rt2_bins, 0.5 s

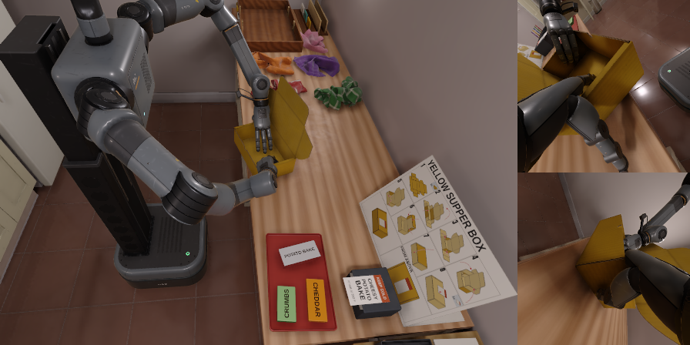R 537 -77 847, 53 30 -79, -29 94 17, 7, tips 16 36 122, 25 60 123, 6 60 123, -14 63 121. L 501 157 828, 3 14 -99, -9 99 13, 96, tips 19 29 114, 33 -140 100, 6 -151 103, -21 -138 103. Base. Camera 368 -780 1743, 10 62 -78, 99 -8 6

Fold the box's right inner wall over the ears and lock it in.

0 128 128 123 128 128 128 255 128 128 128 128 128 128 128 128 128 128 128 128 128 128 128 128 128 128 0 128 128 128 128 129 129 128 126 127 128 128 128 128 128 128
